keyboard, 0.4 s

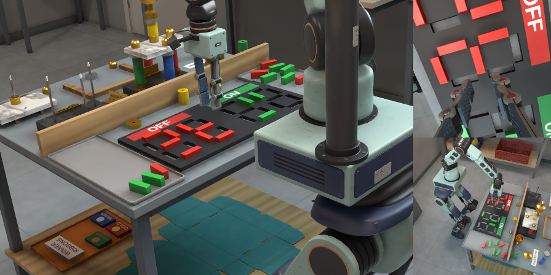R -46 656 1583, 0 100 0, -67 0 74, 30. Base. Camera 750, -4 43 90, 100 8 0

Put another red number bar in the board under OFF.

B 0 -46 0.1
